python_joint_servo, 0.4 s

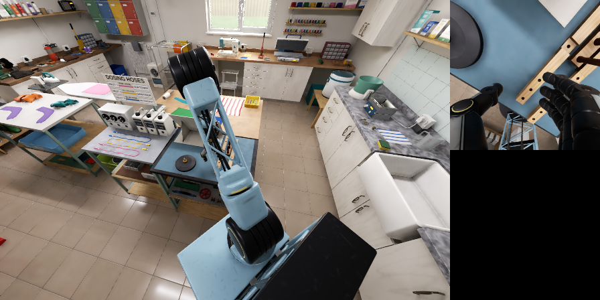R joints 6 42 -18 114 27 27 62, 621 -209 112, 1 -1 -100, -26 -96 0, 74, tips 0 -57 177, 30 43 178, 0 41 178, -30 43 178. Torso joints 656. Base. Camera 3 154 947, 54 -41 -73, -61 -79 0
arm.servo_j([0.102, 0.737, -0.314, 1.987, 0.468, 0.474, 1.079])
arm.gripper.move(0.074)
arm.move_thumb(0.000, -0.057, 0.177)
arm.move_index(0.030, 0.043, 0.178)
arm.move_middle(0.000, 0.041, 0.178)
arm.move_ring(-0.030, 0.043, 0.178)
torso.move(0.656)
base.move(0.000, 0.000, 0.000)

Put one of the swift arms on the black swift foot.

arm.servo_j([0.115, 0.842, -0.437, 1.873, 0.635, 0.563, 1.422])
arm.gripper.move(0.052)
arm.move_thumb(0.000, -0.040, 0.177)
arm.move_index(0.030, 0.034, 0.178)
arm.move_middle(0.000, 0.033, 0.178)
arm.move_ring(-0.030, 0.034, 0.178)
